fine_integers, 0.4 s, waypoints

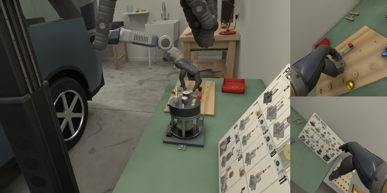R 369 -392 1248, 0 0 -100, 100 0 0, 96, tips 15 -12 123, 21 106 124, 4 106 125, -13 107 122, -28 104 102. L 489 293 893, 0 0 -100, -98 21 0, 28, tips 15 -25 124, 23 -68 126, 6 -68 125, -10 -40 66, -21 -39 60. Base. Camera 387 -644 1288, -11 90 -42, 99 8 -8
36870,-39233,124799,-22189,-22193,16,9600,1493,-1203,12306,2112,10564,12424,394,10632,12533,-1255,10668,12163,-2816,10435,10223,48904,29343,89292,-19697,24463,-33,2783,1543,-2539,12423,2340,-6813,12552,608,-6830,12535,-978,-4011,6624,-2108,-3886,5962,0,0,0

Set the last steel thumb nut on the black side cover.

36871,-39233,124798,-22189,-22193,7,9600,1492,-1201,12307,2112,10562,12425,393,10631,12533,-1256,10666,12164,-2816,10434,10224,48963,29176,87776,-19798,24392,-15,2786,1598,-2574,12424,2406,-6819,12550,605,-6824,12538,-976,-4015,6552,-2082,-3880,5967,-1,0,-2
